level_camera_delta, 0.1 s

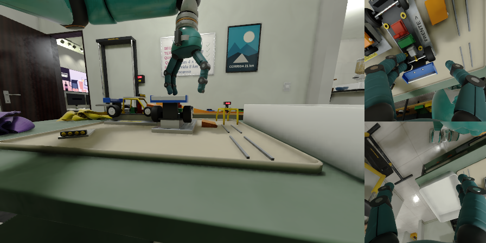R 304 -242 -58, 0 100 0, -83 0 57, 126, tips 0 -75 146, 12 74 147, -12 74 147. L 8 -40 352, -3 100 -4, 79 0 -61, 80, tips 0 51 146, 12 -47 147, -12 -46 147. Base. Head 34 9. Camera 935, 0 15 99, 100 0 0

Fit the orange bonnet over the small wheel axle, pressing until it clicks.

R500500500 L524508518498534503494t500498500i500503500m500503500 B500500500 E499500
